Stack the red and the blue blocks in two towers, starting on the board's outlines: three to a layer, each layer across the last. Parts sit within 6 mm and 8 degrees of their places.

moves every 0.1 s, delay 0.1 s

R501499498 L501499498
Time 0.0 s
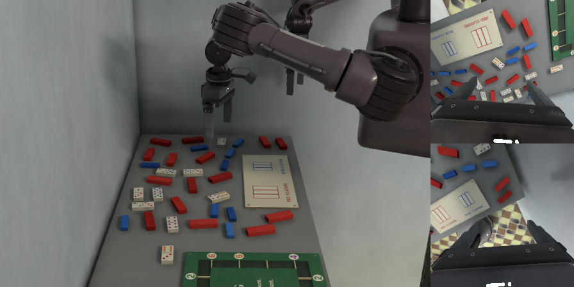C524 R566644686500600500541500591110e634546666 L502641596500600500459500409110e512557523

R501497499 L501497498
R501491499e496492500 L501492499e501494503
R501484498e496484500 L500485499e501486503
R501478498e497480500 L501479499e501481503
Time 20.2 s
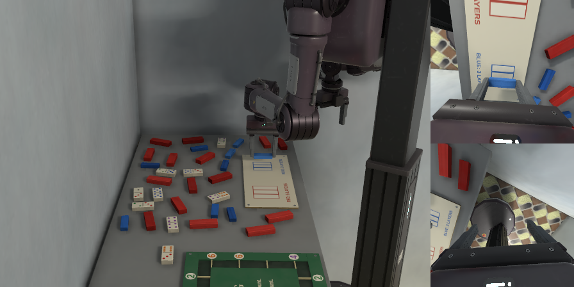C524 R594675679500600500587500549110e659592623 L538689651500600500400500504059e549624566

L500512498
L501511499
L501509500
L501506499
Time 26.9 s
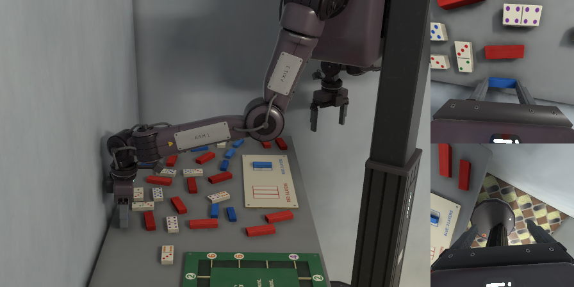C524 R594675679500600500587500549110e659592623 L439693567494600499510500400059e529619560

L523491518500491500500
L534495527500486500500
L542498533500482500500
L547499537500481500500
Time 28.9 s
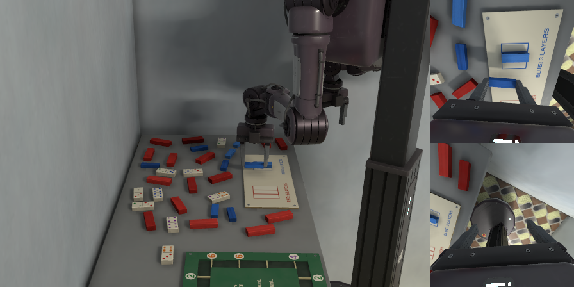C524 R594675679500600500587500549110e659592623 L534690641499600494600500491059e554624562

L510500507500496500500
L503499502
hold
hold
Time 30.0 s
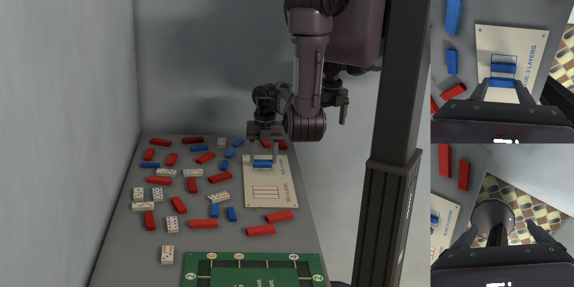C524 R594675679500600500587500549110e659592623 L538690644500600494600500497059e554624564

L500502500
L500505501
L501508501e506500500
L501509501e507500500
L500508501e507500502
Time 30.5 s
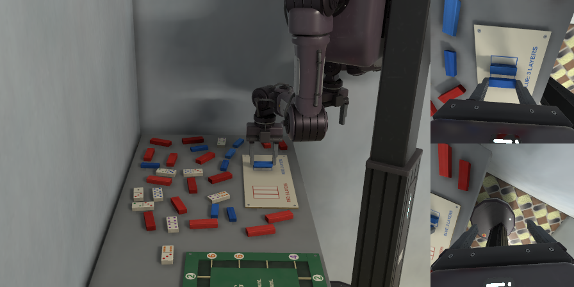C524 R594675679500600500587500549110e659592623 L538693645500600493600500497059e556624565

L501506501e505500503
L500503501e503500502
L500502500500500500516e502500501
Le501500500
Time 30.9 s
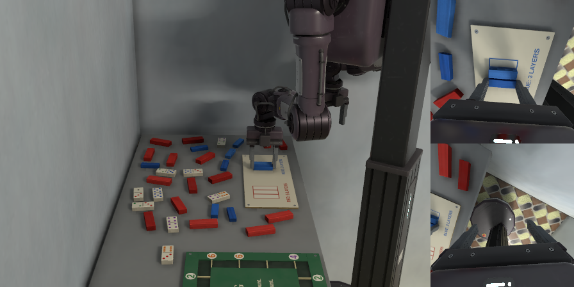C524 R594675679500600500587500549110e659592623 L538696645500600494600500497059e557623566

hold
hold
hold
hold
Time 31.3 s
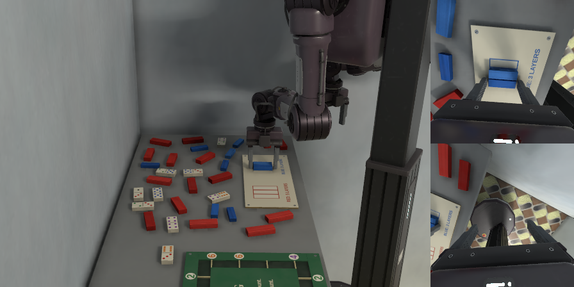C524 R594675679500600500587500549110e659592623 L538696645500600494600500497074e557623566

L500499500
L500496500
L499493499
L495489497
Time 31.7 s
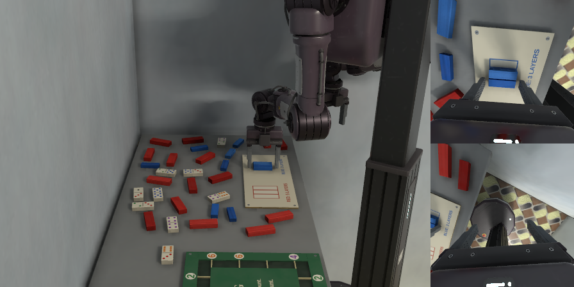C524 R594675679500600500587500549110e659592623 L538694645500600494600500497075e556623566

L488486495501501500515
L473488493501503500500
L460493489501504499500
L450496487501504500500
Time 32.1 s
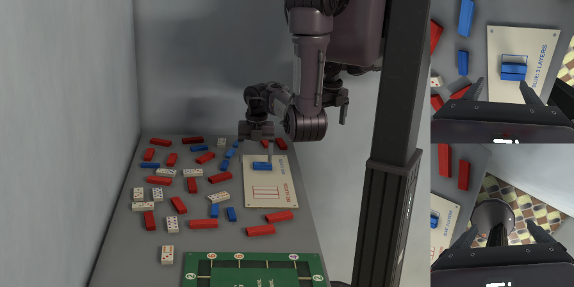C524 R595675679500600500587500549110e659592623 L529690643500600495600500494086e554623564

L445497486501505500500
L443498485501506500500
L444499485501506500500
L443500485501505501500
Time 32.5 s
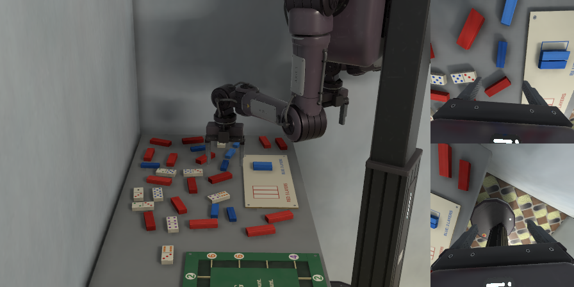C524 R594675679500600500587500549110e659592623 L501689637500600496599499484090e553624568

L443501485502505501500
L443501485502505500500
L444501485501505500500
L446501486501505500500
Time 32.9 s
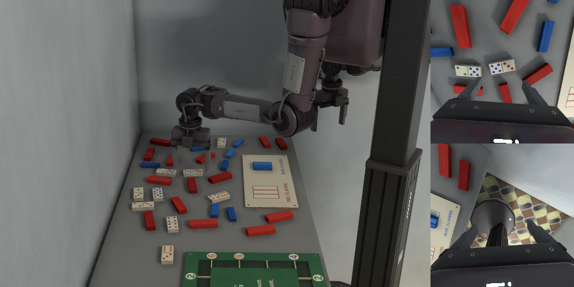C524 R594675679500600500587500549110e659592623 L478690631500600499597499478090e548623574

L452500487501505500500
L464500490501504501500
L477500493
L489499496500501501500
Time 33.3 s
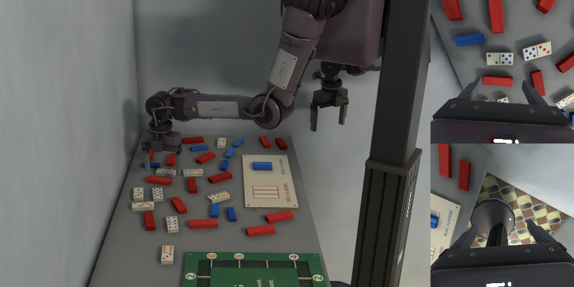C524 R594675679500600500587500549110e659592623 L458690626501600500596499471090e535620582

hold
hold
L501500500500500500500
hold
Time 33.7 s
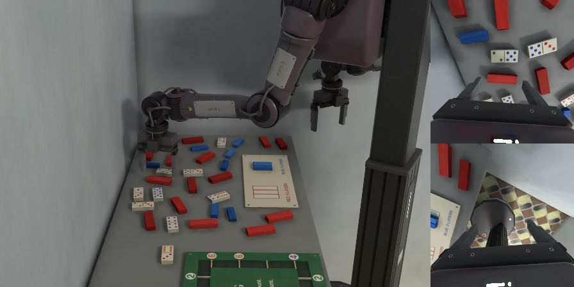C524 R594675679500600500587500549110e659592623 L457690626500600500596500470090e534619582

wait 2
L501499499
hold
L502499499
hold
L501499500
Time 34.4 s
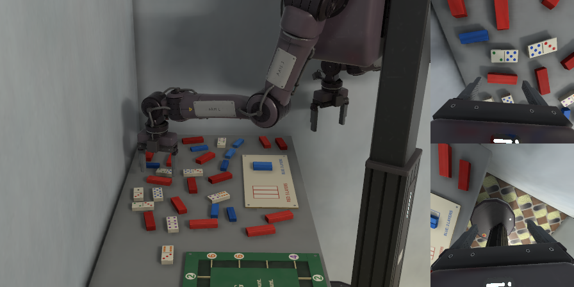C524 R594675679500600500587500549110e659592623 L457690626500600500596500470090e534620582

hold
hold
L501503499
L501506499500499500500
L500510499
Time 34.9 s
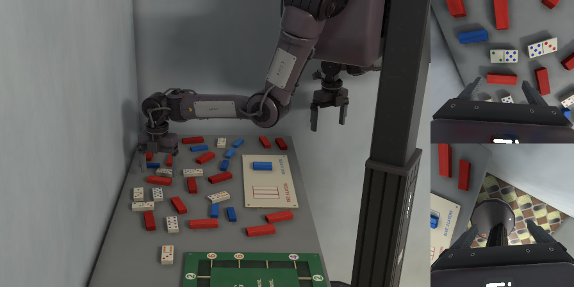C524 R594675679500600500587500549110e659592623 L457691626500600500596500471090e534620582

L500512499
L501510499
L501507499500500500483
L500504499
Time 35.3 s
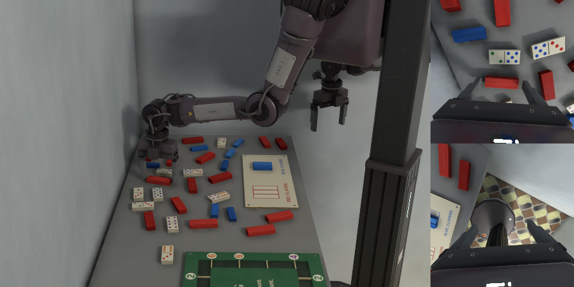C524 R594675679500600500587500549110e659592623 L457696626501600500596499471090e533619583

L500502500500500501460
L501500500500500501460
L501500499500500500460
L501499499500500500490
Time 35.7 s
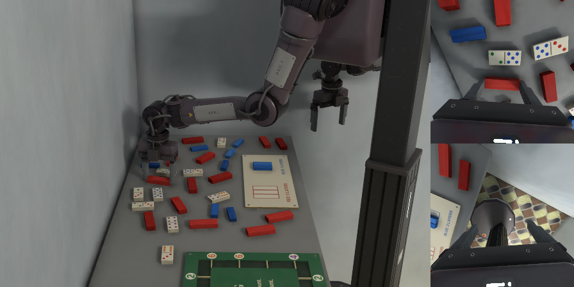C524 R594675679500600500587500549110e659592623 L457697626500600500596500471074e533619583

L501499499500500500490
L501495499500500500490
L501488499
L506479499
L514474497500499500500
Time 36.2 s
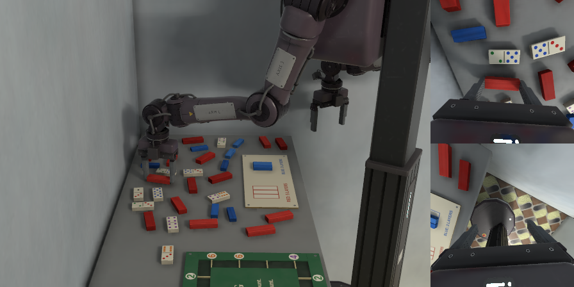C524 R594675679500600500587500549110e659592623 L457695626500600500596500471074e534619582

L528480494500497500500
L541489491500496500500
L550495490500495499500
L555498489500495499500
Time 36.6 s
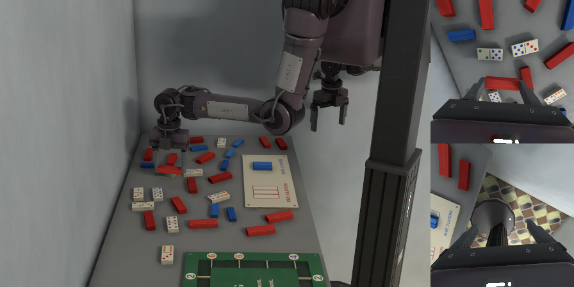C524 R594675679500600500587500549110e659592623 L469686623499600500597501475074e544623575

L557500488500495500500
L558501488500495500500
L558500488500495499500
L558500488500495499500
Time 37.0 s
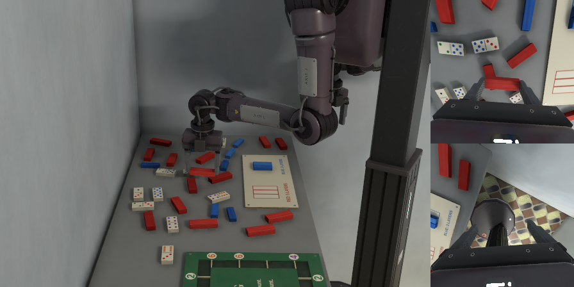C524 R594675679500600500587500549110e659592623 L494686618499600500598501483074e561623561

L557501488500495500500e526487461
L556502488500495500500e521484460
L554503488500495499500
L550504489500495499500
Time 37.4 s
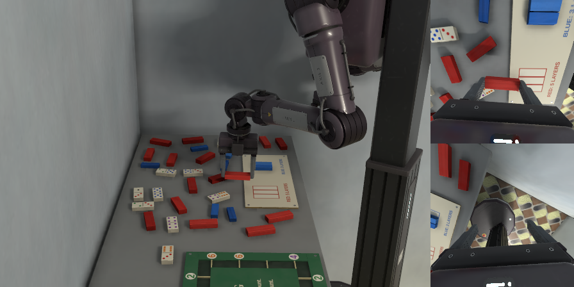C524 R594675679500600500587500549110e659592623 L519686612500600500600500490074e573617543

L537504492500496500500
L524503495
L512501498
hold
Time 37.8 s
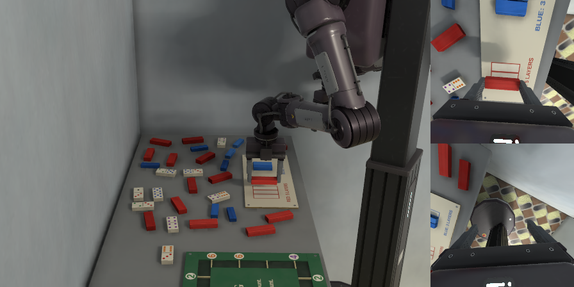C524 R595675679500600500587500549110e659592623 L536688608500600500600500496074e575612533

L500500500
hold
hold
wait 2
L499501501
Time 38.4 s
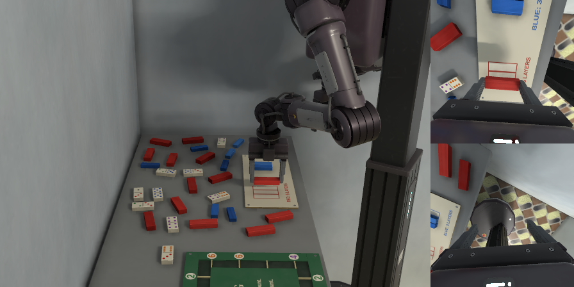C524 R595675679500600500587500549110e659592623 L537688608500600500600500496074e575611533

hold
hold
hold
L500503501500499500500
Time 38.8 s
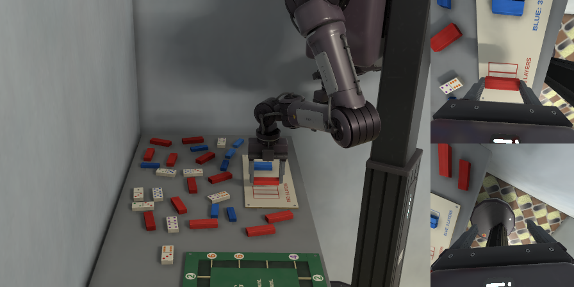C524 R595675679500600500587500549110e659592623 L537688608500600500600500496074e575612533

L500507502
L500511502
L499513501
L499512500
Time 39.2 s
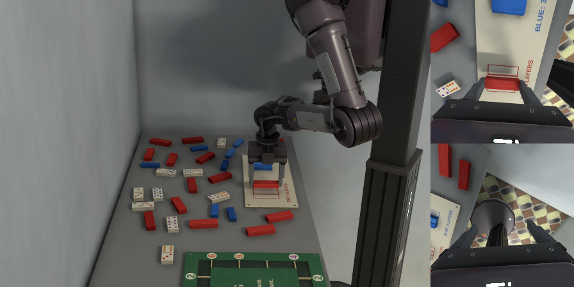C524 R594675679500600500587500549110e659592623 L537692609500600500600500497074e577612535

L501509500
L500505499
L500502499500500500516
hold
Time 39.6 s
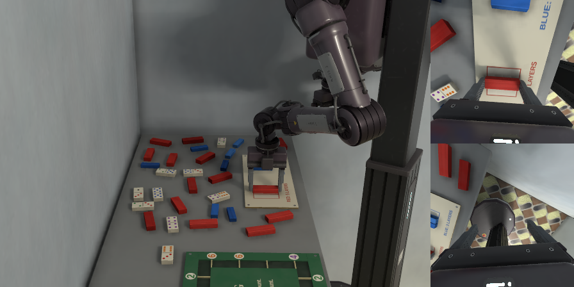C524 R595675679500600500587500549110e659592623 L536696609500600500600500497074e580612538

hold
hold
hold
hold
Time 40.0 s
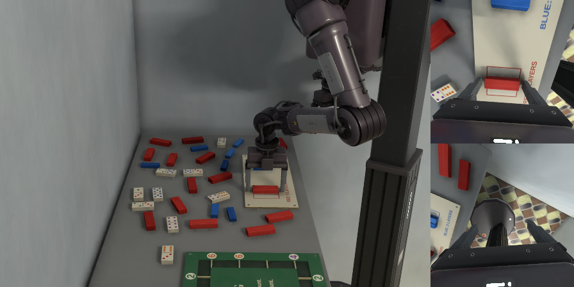C524 R595675679500600500587500549110e659592623 L536696609500600500600500497090e580612538

hold
L500496500
L499492500
L495486498500502500500
L488482496500506500500
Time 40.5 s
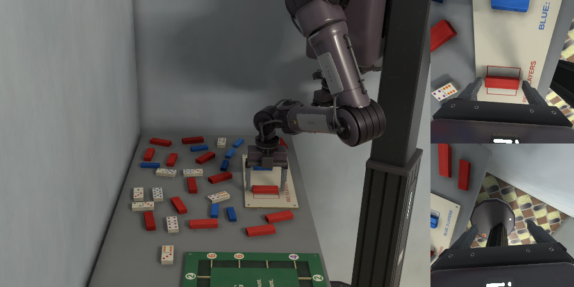C524 R595675679500600500587500549110e659592623 L536694609500600500600500497090e579612537

L475486492500514500500
L463492488500520500500
L454497485500524500500
L449499483500527500500
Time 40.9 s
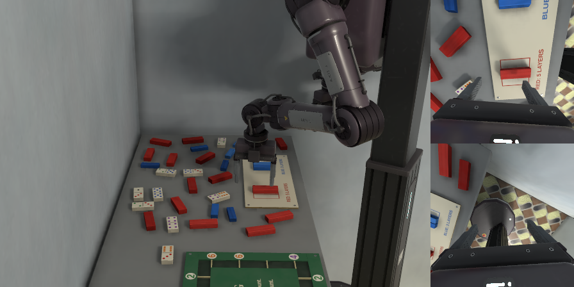C524 R594675679500600500587500549110e659592623 L523688605500600500596500472090e580614541

L448500482500529500500
L447500483500529500500
L447500482500529500500
L447501482500528501500
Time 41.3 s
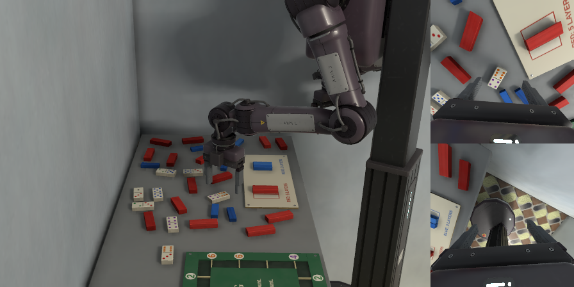C524 R595675679500600500587500549110e659592623 L502688598501600500579500438090e578618553

L450502483500527501500
L455503485500525500500
L466503488500519500500
L478502492500512501500
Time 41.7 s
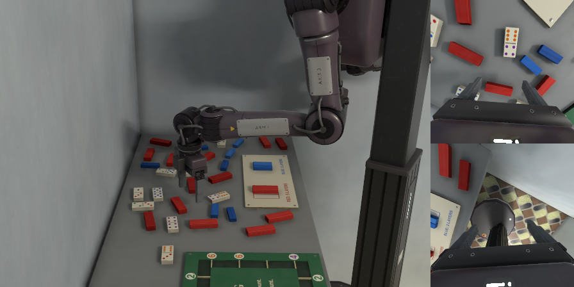C524 R594675679500600500587500549110e659592623 L480689591501600500546500411090e564623563

L490501496500506501500
L497500498
hold
hold
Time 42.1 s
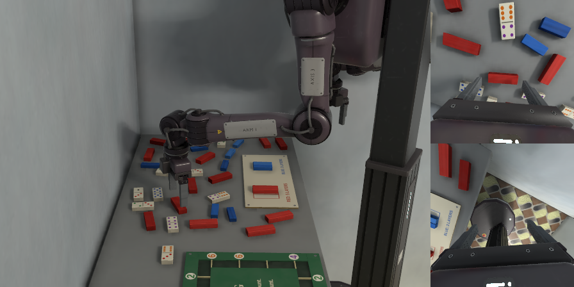C524 R594675679500600500587500549110e659592623 L473690589500600500536500407090e559623565

hold
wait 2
L502499500
hold
L502499500
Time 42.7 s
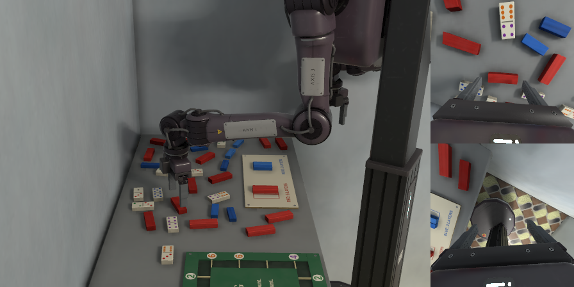C524 R594675679500600500587500549110e659592623 L474690589500600500536500407090e559623564

hold
hold
L501503499
L501507499
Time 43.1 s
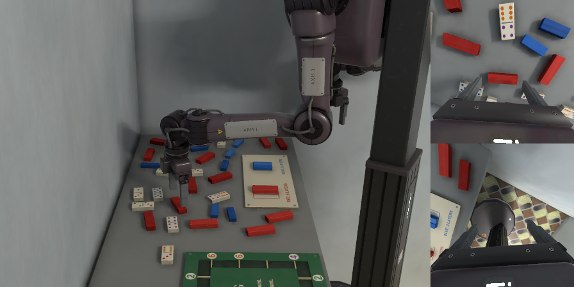C524 R594675679500600500587500549110e659592623 L474690589500600500536500407090e559623564

L501510499
L501511499500499501500
L501510499
L501508500500500500483
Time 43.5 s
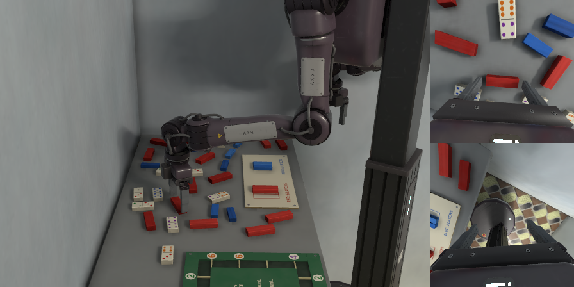C524 R594675679500600500587500549110e659592623 L474696589500600500537500407090e558623563

L501505500
L500502500500500500460
L501500500500500500460
L501499500500500500460
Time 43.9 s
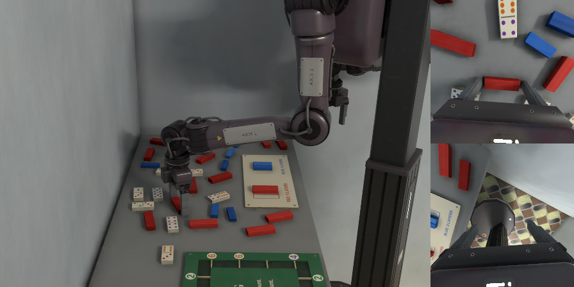C524 R594675679500600500587500549110e659592623 L474697589500600500537500407075e558623563

L501499500500500500460
L501499500500500500490
L501496500500500500490
L501491500500500500490
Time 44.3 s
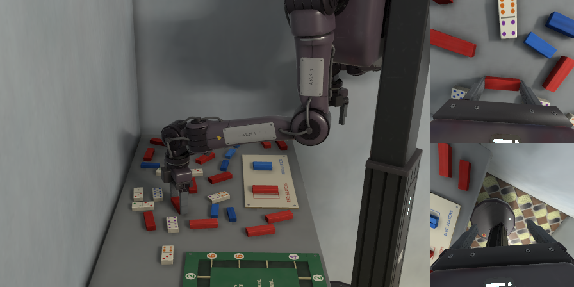C524 R594675679500600500587500549110e659592623 L474697589500600500537500407074e558623563

L502484500500499500500
L506480500500497500500
L517485503500491500500
L530491507500484500500
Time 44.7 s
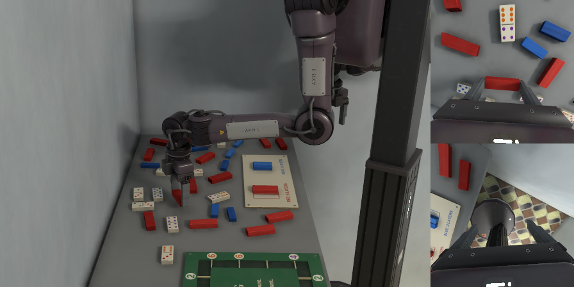C524 R594675679500600500587500549110e659592623 L477690590500600500543500410074e563623564

L546496509500476500500
L558498512500470500500
L564499513500467500500
L565500513500465500500
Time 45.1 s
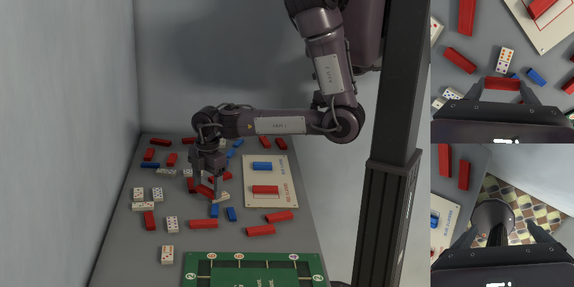C524 R594675679500600500587500549110e659592623 L501689594500600500577500436074e580617553

L564501514500465500500e520479458
L563502514500466500500
L555502511500471499500
L544502509500476499500
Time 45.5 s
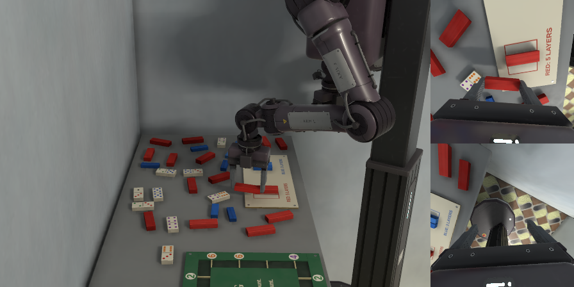C524 R595675679500600500587500549110e659592623 L526689599500600500597500477074e585610539

L527501506500485500500
L513500503500493500500
L505500502
hold
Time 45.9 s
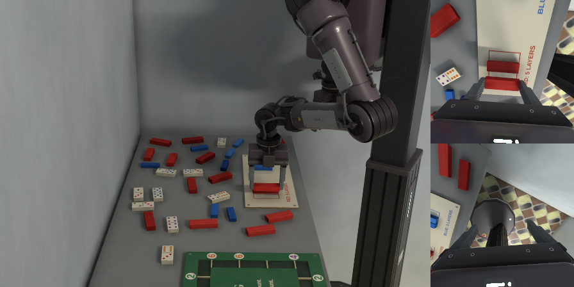C524 R595675679500600500587500549110e659592623 L537690601500600500600500497074e584608533

L499500500500500500500
hold
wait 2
L499500500
hold
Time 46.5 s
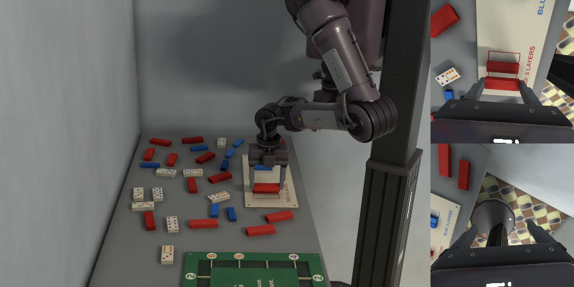C524 R595675679500600500587500549110e659592623 L536690601500600500600500497074e584608533

L499500500
hold
hold
hold
L500503500
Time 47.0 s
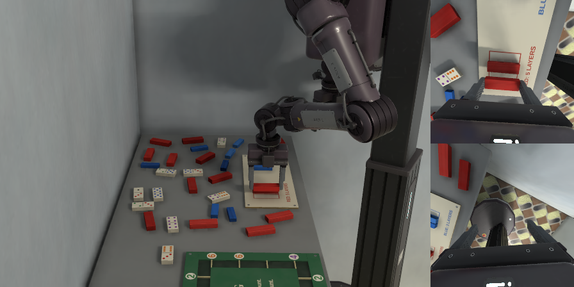C524 R595675679500600500587500549110e659592623 L536690601500600500600500497074e584608533

L500506501
L501509501
L501510502
L500509502
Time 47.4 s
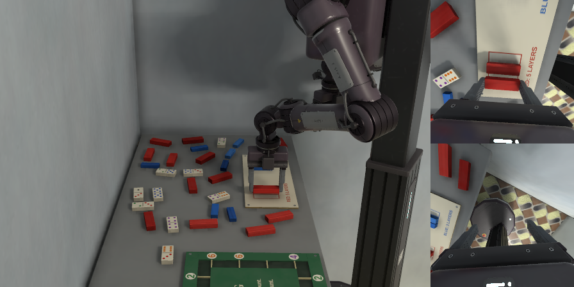C524 R595675679500600500587500549110e659592623 L536693602500600500600500497074e585609536

L499507502
L500505501
L500502500500500500516
hold
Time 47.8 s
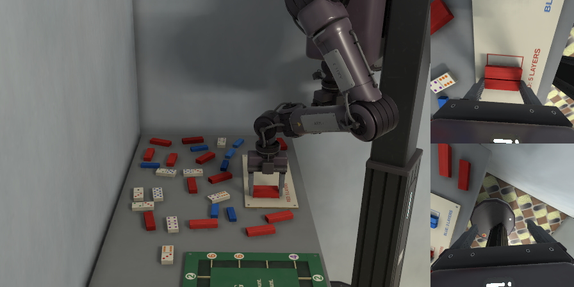C524 R595675679500600500587500549110e659592623 L536696603500600500600500497074e586609537

hold
hold
hold
hold
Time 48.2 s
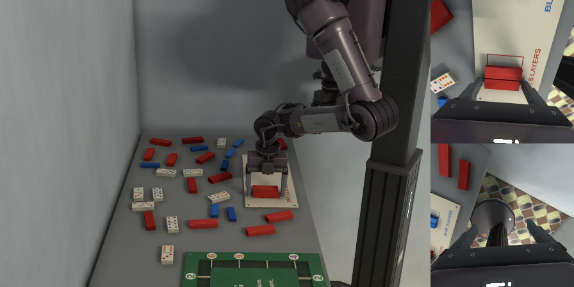C524 R595675679500600500587500549110e659592623 L536696602500600500600500497090e586609537

hold
L500497500
L499492500
L494485497500499500500
L487481493500497500500
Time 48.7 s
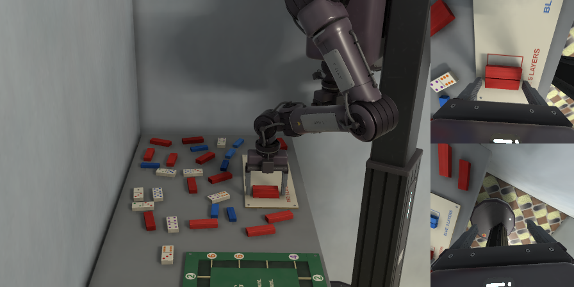C524 R595675679500600500587500549110e659592623 L536693602500600500600500497090e585609536

L473483487500493500500
L459488480500490500500
L451491474500489500500
L448492470500488500500
